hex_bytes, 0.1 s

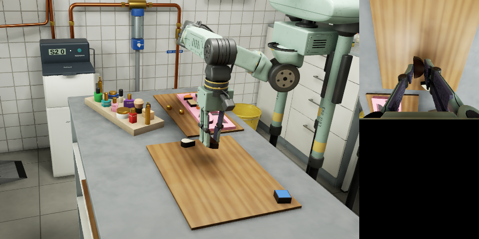R 112 469 926, -1 100 -1, -92 -1 -39, 24. Base. Camera 545, 2 41 91, 100 -5 0

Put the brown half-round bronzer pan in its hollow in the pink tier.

719754802800800800DFB800800800
